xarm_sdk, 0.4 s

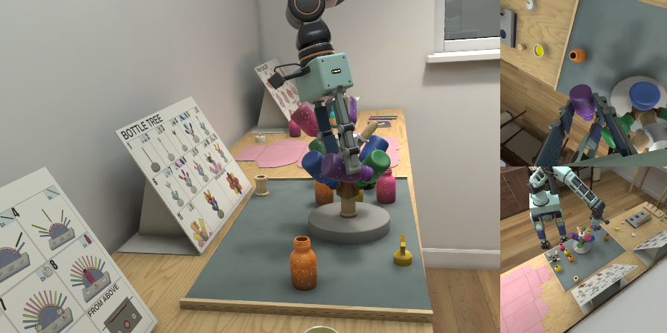R 415 419 200, -28 15 -95, 80 -51 -32, 43. Base. Camera 58 1218 458, 55 -79 -28, -83 -55 -8
arm.set_servo_cartesian([414.6, 418.7, 200.0, -161.4, 1.6, 57.7])
arm.set_gripper_position(263)
base.move(0.0, 0.0, 0.0)

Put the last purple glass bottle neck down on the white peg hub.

arm.set_servo_cartesian([424.9, 400.5, 287.6, -169.6, -20.6, 90.8])
arm.set_gripper_position(201)
